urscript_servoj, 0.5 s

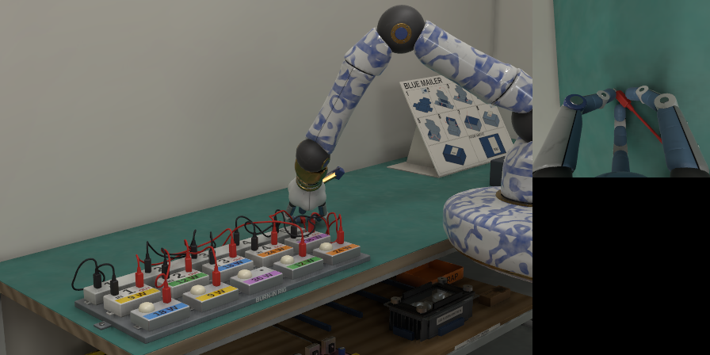R joints -44 51 -8 101 -67 38 -43, 562 180 17, 52 -41 -75, -58 47 -67, 19, tips 0 -18 147, 16 7 146, -16 7 146. Torso joints 491. Base. Camera -797 1572 599, 71 -66 -24, -69 -73 -2
servoj([-0.7610, 0.8975, -0.1413, 1.7704, -1.1698, 0.6575, -0.7590])
rq_move(221)
set_thumb([0.000, -0.018, 0.147])
set_index([0.016, 0.007, 0.146])
set_middle([-0.016, 0.007, 0.146])
set_torso([0.491])
set_base([0.000, 0.000, 0.0000])

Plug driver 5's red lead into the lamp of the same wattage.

servoj([-0.7613, 0.9107, -0.1433, 1.7647, -1.1727, 0.6532, -0.7520])
rq_move(255)
set_thumb([0.000, -0.010, 0.147])
set_index([0.009, 0.005, 0.145])
set_middle([-0.009, 0.004, 0.145])
